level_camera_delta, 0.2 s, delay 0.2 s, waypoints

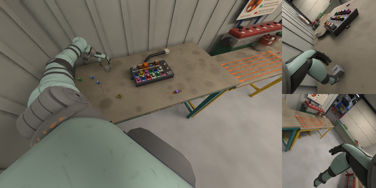R 580 197 -67, 0 100 0, 87 0 50, 81, tips 13 -10 103, 18 89 104, 3 90 105. L -306 503 617, 0 100 -1, -93 0 -37, 44, tips 12 -10 104, 18 -67 105, 4 -67 105. Base. Camera 555, -3 84 54, 100 3 0

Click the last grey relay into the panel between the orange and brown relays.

R500500499501500500500 L501512500500500500490t500494500i500505500m500505500 B500500500
